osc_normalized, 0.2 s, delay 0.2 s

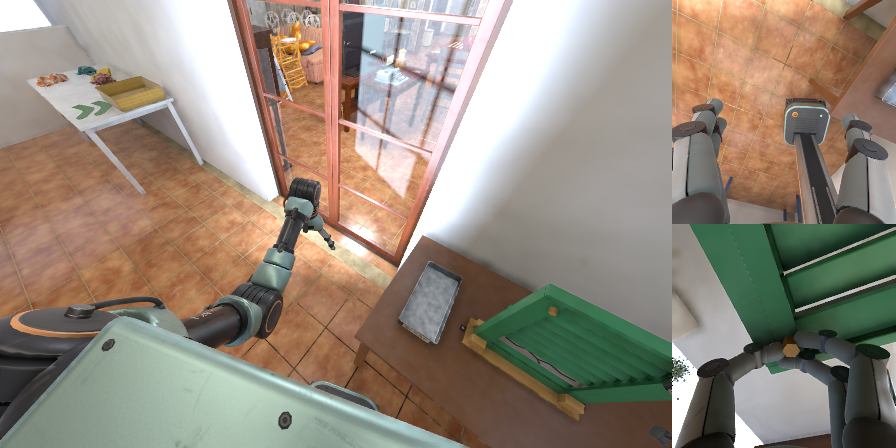R 394 -714 391, 93 -36 0, 35 89 28, 0, tips 0 -7 129, 12 18 131, -12 0 129. L 545 236 332, 0 0 -100, 0 -100 0, 126, tips 0 75 145, 12 -74 147, -12 -74 147. Base. Head 17 50. Camera 128 20 980, 61 19 -77, 29 -96 0

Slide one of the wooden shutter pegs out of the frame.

[-0.005, 0.001, -0.019, 0.515, -0.195, -0.001, 1.00, 0.000, 0.015, -0.012, 0.000, -0.013, -0.005, 0.000, -0.009, -0.008, 0.000, 0.000, 0.000, 0.000, 0.000, 0.000, -1.00, 0.000, 0.000, 0.000, 0.000, 0.000, 0.000, 0.000, 0.000, 0.000, 0.000, 0.000, 0.000, 0.000, 0.000]
